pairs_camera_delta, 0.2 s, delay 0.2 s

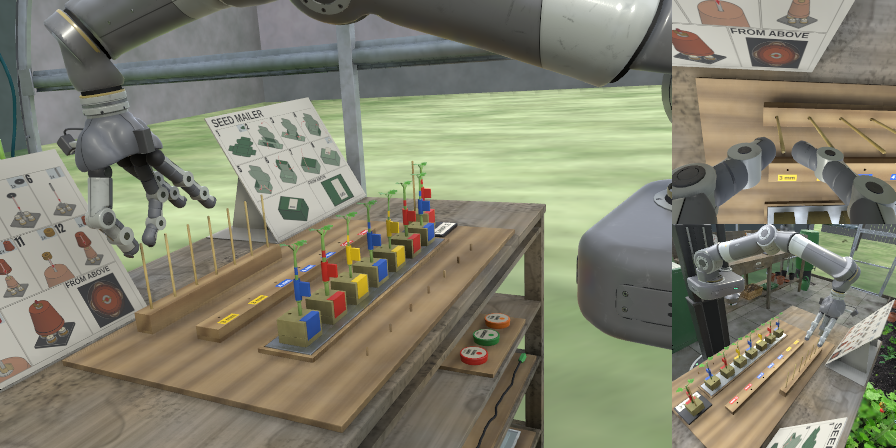R -281 17 911, 14 94 31, 47 -34 82, 14, tips 0 -20 176, 30 125 157, 0 18 178, -30 125 157. Camera 381, -8 -96 -26

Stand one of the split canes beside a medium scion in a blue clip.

position x=+1 y=+10 z=+2 rotation rx=+0.0 ry=+0.0 rz=+0.0 grip=+1 thumb thumb_x=+0 thumb_y=+0 thumb_z=+0 index index_x=+0 index_y=+0 index_z=+0 middle middle_x=+0 middle_y=+0 middle_z=+0 ring ring_x=+0 ring_y=+0 ring_z=+0
